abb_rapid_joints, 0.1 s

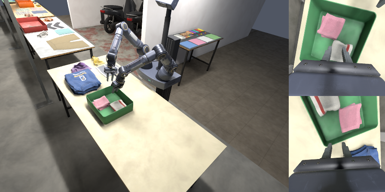R joints -5 42 13 92 -38 43 -37, 551 -90 184, 23 10 -97, 95 -25 20, 32. L joints -4 48 9 80 -19 41 -58, 603 75 180, 23 -27 -94, -96 -22 -17, 34. Torso joints 575. Base. Camera 1151 1015 1045, -53 -55 -64, -76 65 8
T_ROB_R: MoveAbsJ [-5.3,42.1,12.7,91.8,-38.0,43.4,-37.3], vmax, fine, tool0;
T_ROB_R: g_MoveTo 32.4;
T_ROB_L: MoveAbsJ [-4.0,47.9,9.2,80.2,-19.4,41.2,-58.3], vmax, fine, tool0;
T_ROB_L: g_MoveTo 33.9;
Set_torso [575.4];
Set_base [0.0,0.0,0.0];

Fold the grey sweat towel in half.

T_ROB_R: MoveAbsJ [-7.0,38.7,10.6,97.0,-36.1,43.7,-28.9], vmax, fine, tool0;
T_ROB_R: g_MoveTo 36.4;
T_ROB_L: MoveAbsJ [-7.1,47.5,5.7,80.2,-18.2,43.1,-49.7], vmax, fine, tool0;
T_ROB_L: g_MoveTo 37.9;
Set_base [-0.1,-0.1,0.0];
